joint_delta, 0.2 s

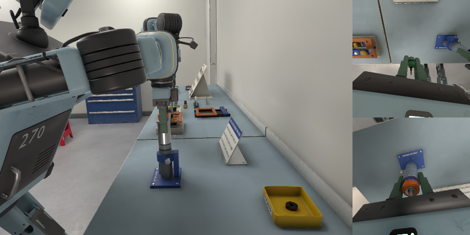R joints 130 -3 -90 87 -79 90 -94, 425 101 171, 0 -1 -100, -6 100 -1, 38. L joints 145 64 -91 113 110 -106 42, 426 325 275, -1 0 -100, -18 -98 0, 16. Torso joints 380. Base. Camera 543 -631 386, -11 96 -25, 99 10 -4

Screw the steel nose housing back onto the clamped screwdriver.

R515503481504517480771490 L499500499500499501500484 T501 B500500500
